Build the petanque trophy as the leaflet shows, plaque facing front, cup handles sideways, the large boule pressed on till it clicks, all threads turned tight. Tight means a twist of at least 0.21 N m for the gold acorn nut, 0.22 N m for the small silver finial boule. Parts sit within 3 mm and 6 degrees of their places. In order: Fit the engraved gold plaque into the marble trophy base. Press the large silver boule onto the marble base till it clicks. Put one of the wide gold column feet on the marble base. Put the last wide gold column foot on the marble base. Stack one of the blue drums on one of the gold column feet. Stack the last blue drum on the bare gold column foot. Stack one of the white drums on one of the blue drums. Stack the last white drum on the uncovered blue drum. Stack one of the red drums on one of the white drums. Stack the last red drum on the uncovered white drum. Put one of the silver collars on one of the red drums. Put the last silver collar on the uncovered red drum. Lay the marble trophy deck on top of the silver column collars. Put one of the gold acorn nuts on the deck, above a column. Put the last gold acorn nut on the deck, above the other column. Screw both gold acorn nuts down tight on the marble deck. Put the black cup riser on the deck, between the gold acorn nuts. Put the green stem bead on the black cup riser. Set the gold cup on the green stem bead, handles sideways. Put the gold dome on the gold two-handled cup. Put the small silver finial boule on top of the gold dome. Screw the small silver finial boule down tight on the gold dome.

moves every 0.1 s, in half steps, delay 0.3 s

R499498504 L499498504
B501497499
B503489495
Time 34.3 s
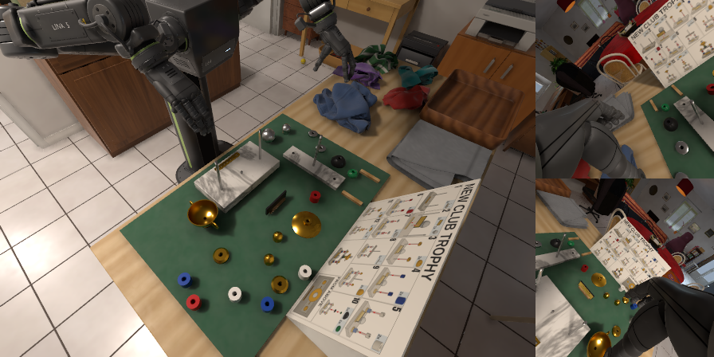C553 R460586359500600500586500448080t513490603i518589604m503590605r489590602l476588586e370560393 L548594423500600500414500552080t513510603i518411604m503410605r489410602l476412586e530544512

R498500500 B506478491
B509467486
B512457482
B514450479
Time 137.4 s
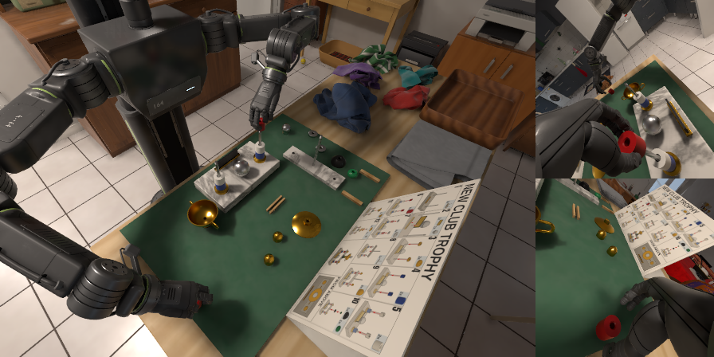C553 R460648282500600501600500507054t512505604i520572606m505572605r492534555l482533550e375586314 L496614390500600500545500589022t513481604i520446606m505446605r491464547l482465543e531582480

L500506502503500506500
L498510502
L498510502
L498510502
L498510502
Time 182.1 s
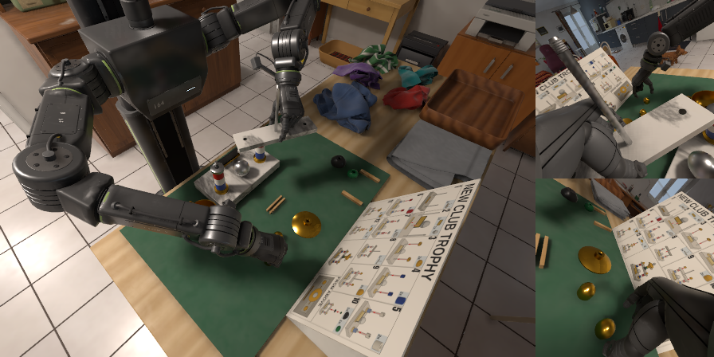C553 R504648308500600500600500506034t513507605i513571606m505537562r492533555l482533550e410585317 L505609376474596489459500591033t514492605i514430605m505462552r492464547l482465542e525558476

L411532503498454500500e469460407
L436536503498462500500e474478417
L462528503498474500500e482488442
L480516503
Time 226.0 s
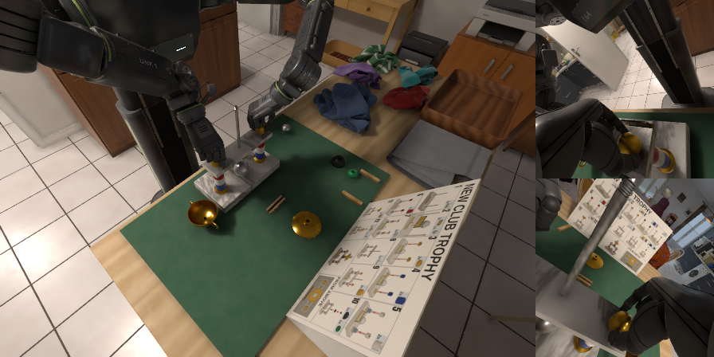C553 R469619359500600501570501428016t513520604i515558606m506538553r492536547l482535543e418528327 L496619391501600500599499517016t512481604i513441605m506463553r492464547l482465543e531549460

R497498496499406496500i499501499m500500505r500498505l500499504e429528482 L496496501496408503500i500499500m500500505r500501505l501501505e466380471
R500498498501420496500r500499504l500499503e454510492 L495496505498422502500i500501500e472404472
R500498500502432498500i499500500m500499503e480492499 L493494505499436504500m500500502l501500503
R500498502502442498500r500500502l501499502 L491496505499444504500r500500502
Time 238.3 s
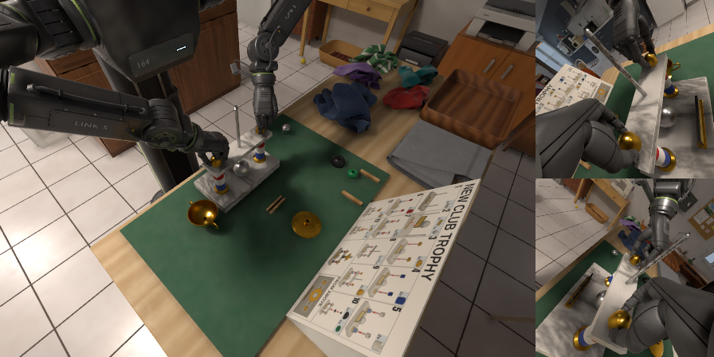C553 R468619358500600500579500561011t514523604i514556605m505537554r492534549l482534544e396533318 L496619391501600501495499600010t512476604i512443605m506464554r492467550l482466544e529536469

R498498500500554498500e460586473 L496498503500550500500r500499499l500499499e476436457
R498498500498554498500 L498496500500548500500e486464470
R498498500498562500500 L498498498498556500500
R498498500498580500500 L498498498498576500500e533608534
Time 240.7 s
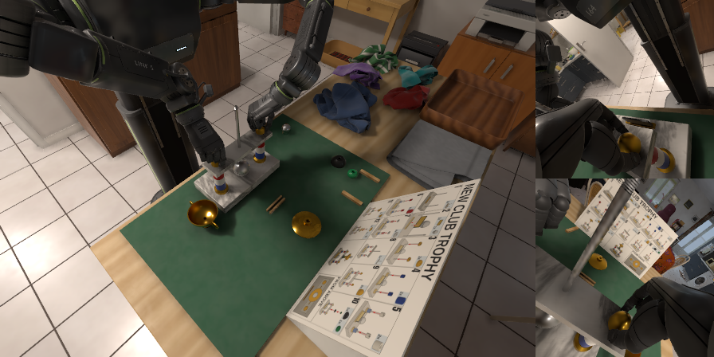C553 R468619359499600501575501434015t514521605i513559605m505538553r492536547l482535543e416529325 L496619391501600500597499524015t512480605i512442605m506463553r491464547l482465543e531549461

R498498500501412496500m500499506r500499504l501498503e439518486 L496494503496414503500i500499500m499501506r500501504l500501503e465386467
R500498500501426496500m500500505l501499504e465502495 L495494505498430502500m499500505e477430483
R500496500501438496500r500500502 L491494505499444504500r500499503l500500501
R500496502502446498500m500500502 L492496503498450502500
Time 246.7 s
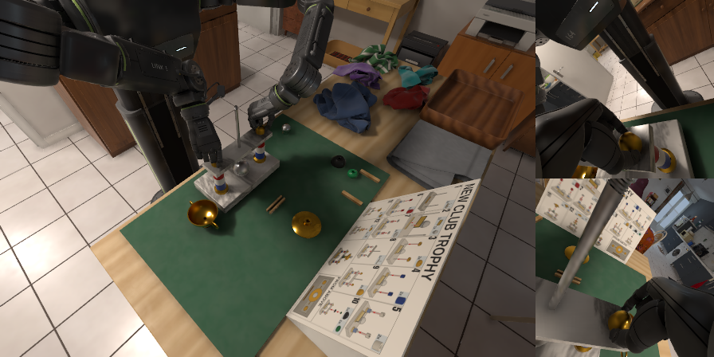C553 R468619359501600501544500410011t513523604i514556605m506538553r492536547l482535543e424532328 L496619391499600500599501484012t514477604i512444605m505462553r492464547l482465543e530551453

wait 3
R496498501
hold
hold
R496498501500494500500t502511497i501490497e499488504 L496498503500494498500t501489497i502510497
R496498501500482500500t500502500i500498500e497474510 L496498503500482498500t500498500i500502500
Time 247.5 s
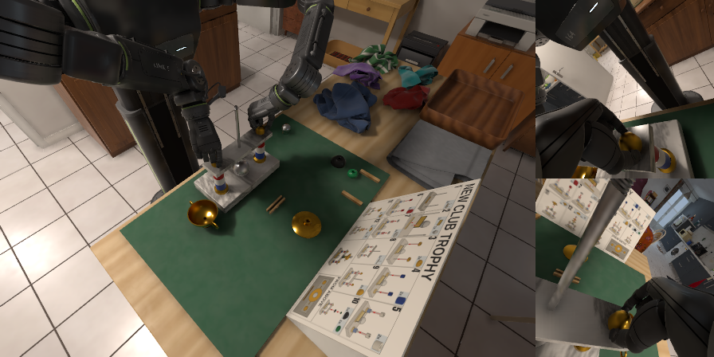C553 R468619359500600500543500410011t513523604i514556605m506538553r492536547l482535543e424532329 L496619391499600500599501484012t514477604i512444605m505462553r492464547l482465543e530551453

R496498501500446500500t499499500i500501500 L496498503500444498500t500501500i500499500
R496498503500404500500t499499500i500501500e424488464 L498498502500404498500t501501500i500498500e510484571
R496498503502372500500t499498500i500502500e373528431 L498498500500370500500t501501500i500498500
R496498503500358498500t499498500i500502500e345558421 L498498500500358500500t501502500i500497500
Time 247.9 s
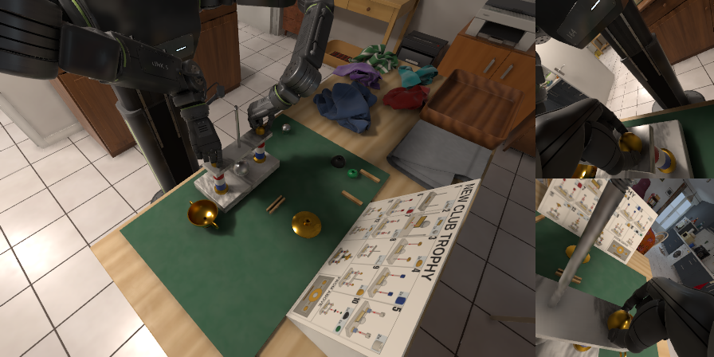C553 R468619358500600500548500412013t514522605i514557605m506538553r492536547l482535543e424530329 L496619391500600500599500488014t513479605i512443605m505462553r492464547l482465543e530551453

R496498499499368496500t500496500i500503500e351568432 L496496499498366502500t500505500i500495500m500501503r500500501l500501502
R495498497499382496500i500503500e374558453 L496496499496382503500t499505500i500495500m500500505r500501503
R497496496499396496500i500502500e407538473 L496496499494396503500t499503500i500497500m500500505l500501505
R500496498501412496500t500497500m500499504r500498502l500500502e439518486 L498496502496414503500i501500500m500500505r500502505l500500503e465386469
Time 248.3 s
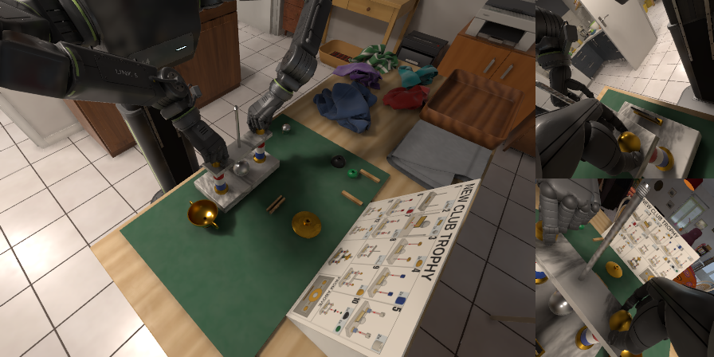C553 R468619359498600501590502457017t513520605i513560605m506538553r492536547l482535543e410531322 L497619391502600502587498550017t514481605i512439605m505462553r492464547l482465543e531547464

R500496500501428496500m500499506r500499503l500499503e467502497 L495494505498430502500i500501500m500501504r500500503l500500502e477432483
R500498500501440496500t499499500i499500500m500499506r500498506l500498505 L493494505499442504500m500501504r500500503l500500501
R501498504502446498500m500500505l500500503 L492496503498448502500r500500503l501501503
R501498504502448500500r500499504l500500502 L498498502498448500500e525582549
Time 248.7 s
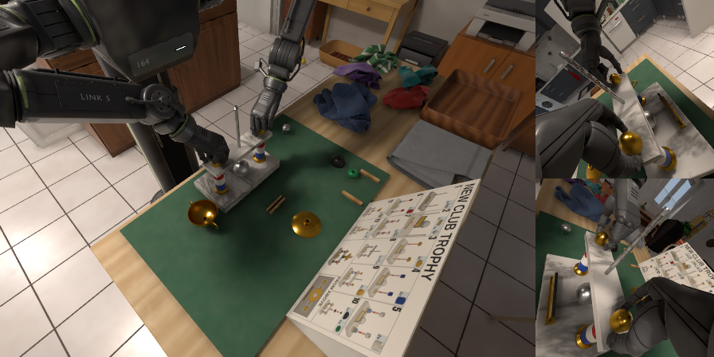C553 R467619359498600500599502511021t513516604i513563605m506537555r492535548l482535544e394538316 L497620390502600501547499588022t513484605i513436605m505463559r492466552l481466547e528532466

R502498502500450500500l500500501e549428531 L502498502498448500500
R504496497500450498500l500500501e522478511 L502498502498444500500
R504496497499444496500r500500501l500500501 L502498500498438498500
R500498498500434498500m500500501l501500501e465604465 L500496498498432498500
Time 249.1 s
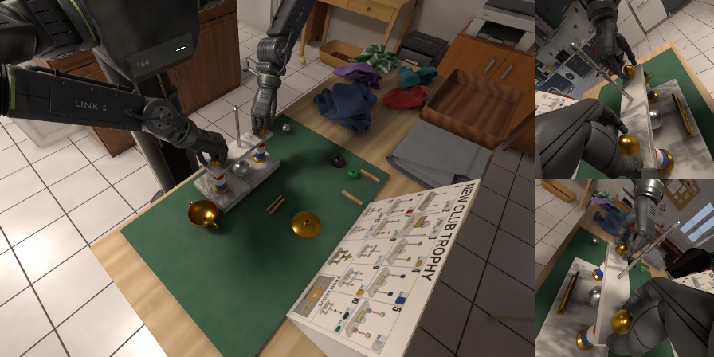C553 R467620359499600501591501541021t513516604i512563605m506537561r492534554l482534548e394533317 L496619391500600501521499598022t513485605i512437605m505464562r492466555l482467550e529535470

R496498501502426500500i500501500 L498496498498428498500
R494498501502414500500 L498498498498416500500
R496498501502392500500l500500501 L498500500500392500500e500516415
R497498505504370499500 L498500502500372500500e483478365
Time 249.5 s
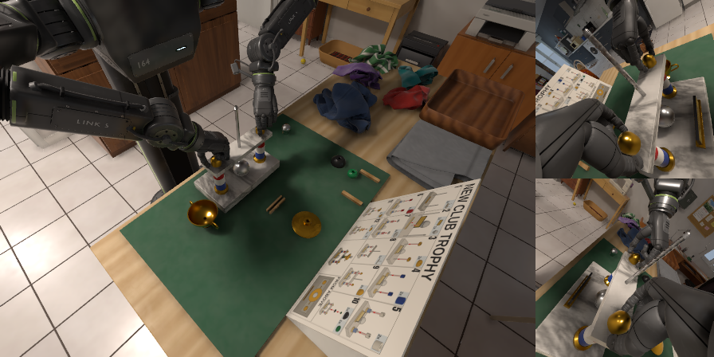C553 R468619358499600499575501566021t513516604i512563605m506537562r492533555l482533549e395535317 L496619391500600501488499599022t513485605i512437605m505464562r492466555l482467550e531545473

R499498504504354499500e593544515 L496500501500356500500e451406315
R499496504506366497500e598522522 L500496500499368496500e427376316
R498496502504400497500 L502494502499400492500e427390357
R499496504502438500500 L505494503501436492500e445428411
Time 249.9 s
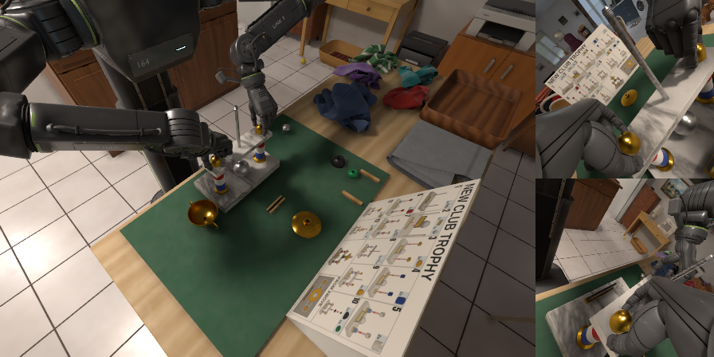C553 R468620358499600499528502596022t513516604i512564605m506537562r492533555l482533550e397549314 L496619391498600501436498577022t513485605i512437605m505464562r492466555l482467550e531548463

hold
R501498504498486500500
hold
hold
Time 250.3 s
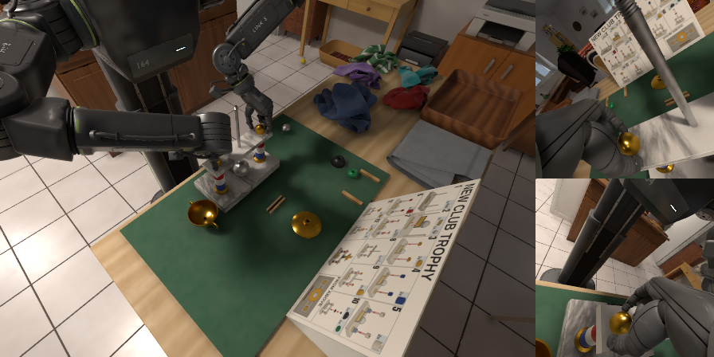C553 R468619358500600501475499597022t513516604i512564605m506537562r492533555l482533550e409551317 L496619390500600499406500535022t513485605i512437605m505464562r492466555l482467550e522533440

hold
hold
hold
hold
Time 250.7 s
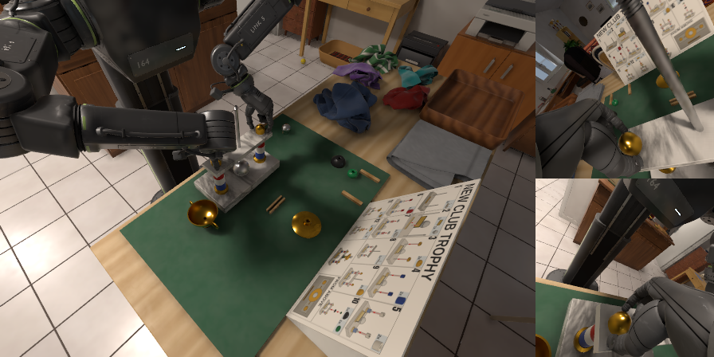C553 R468619358500600500472500596022t513516604i512564605m506537562r492533555l482533550e411551318 L496619390500600500405500531022t513485605i512437605m505464562r492466555l482467550e520531437

R500500502
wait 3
R498498502500502500500t500502500i500498500 L498498502500502500500t499498500i500502500e496492499
R498498502500504500500t500508500i500493500 Lt499492500i500508500e491488495
R498498502500506500500t500506500 L498498502500504500500t500496500i501505500e489480495
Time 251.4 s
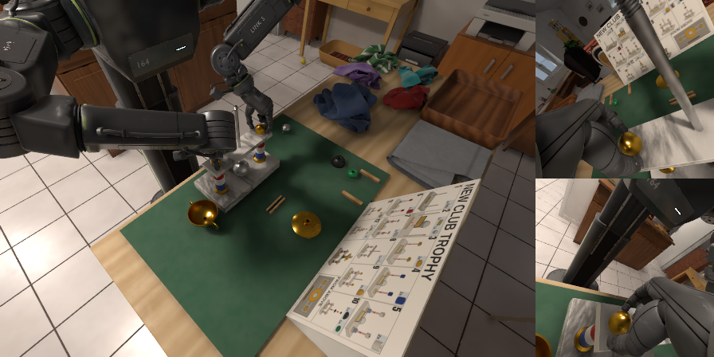C553 R468619358500600500472500596022t513516604i512564605m506537562r492533555l482533550e411551318 L496619390500600500405500532022t513485605i512437605m505464562r492466555l482467550e520531437

R498498502500508500500t501506499i501495499m500500499 L498500502500508500500t501493499i501506499m500500499l500500499e487478496
R498498502500514500500t501512497i502490497m500500497r500500498l500500498 L498500502500514500500t501488497i502512497m500500498r500500498l500500498e485474496
R500498502500526500500t502518494i503483495 L498498502500526500500t501484495i502516495m500500497
R498498502500562500500m500500497r500500497l501500498 L498498502500562500500m500500497r500500498l501500498
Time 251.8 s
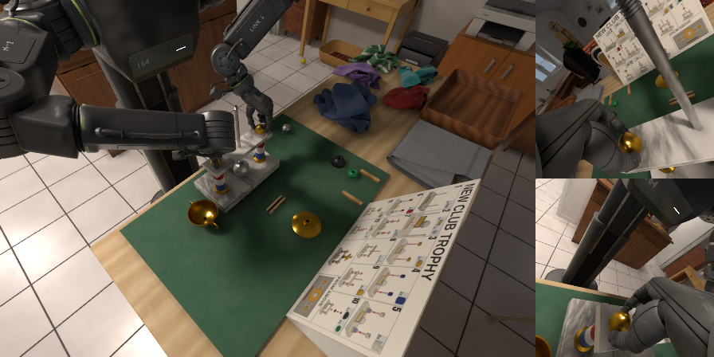C553 R468619358500600500474500597014t513520605i512559605m506537562r492533555l482533550e410551318 L496619391500600500406500533015t512480605i513441605m505464562r492466555l482467550e519529437

R498498502500600500500t501515496i501486497m500500497l501501498e427484482 L498498502500600502500t502485496i502516496m500500497r500500498l501500498e544512597
R498498502500630500500t501508498i500492498r500500498 L496498503500630502500t501491498i501510498m500500497r500500498e567546646
R500498502500640500500m500500497r500500498l500500498 L499498504498640500500t501492498i501508498r500500498l500500498e568570668
R500498502502620498500t502509498i501490497r500500498l500500498 L501498504496622499500t500491498i501510497m500500497r500500498l500500498e551566646
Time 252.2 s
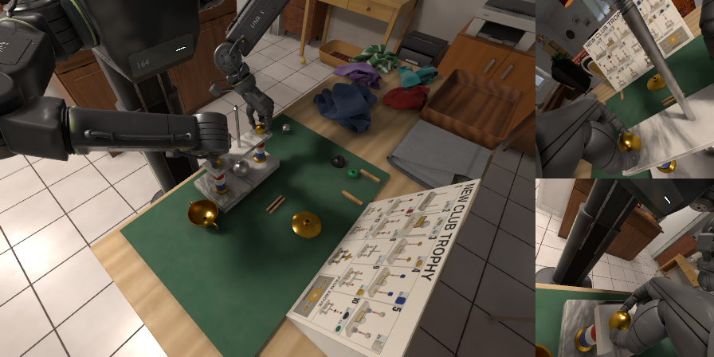C553 R468619358500600500493500600011t513523604i514557605m506537559r492533553l482533548e408551317 L496619390500600501414500551011t513477604i513443605m505464559r492466553l483467548e518526438

R500498502502594498500t501511497i500488497m500500497r500500498 L501498504496594499500t501489497i502513496r500500498e529548607
R498498502502570498500t501514496i501486496r500500498l500500498 L500498502496570501500t500488497i502515496m500500498r500500498l500499498e514530571
R500498502502558498500t500516496i501485496r500501498 L500498500498558500500t500486496i503517495m500499498r500500498e506516546
R500498500500554498500t501518495i502483495m500501499l500501498e533414530 L500498500498554502500t500484495i503519494e503506532
